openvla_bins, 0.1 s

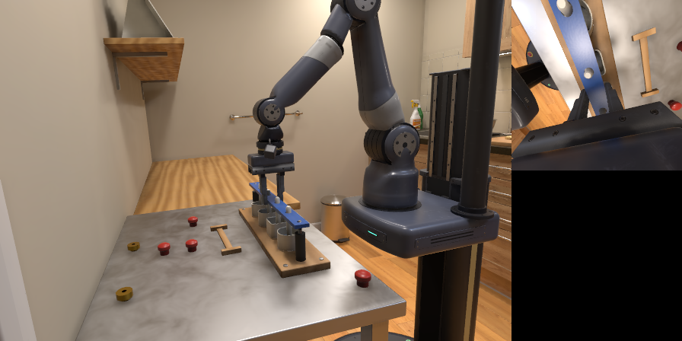R 44 74 822, 6 98 20, -97 10 -24, 32. Base. Camera 342, -6 -98 -20

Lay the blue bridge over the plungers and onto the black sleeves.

128 130 129 128 128 128 2 128 128 128
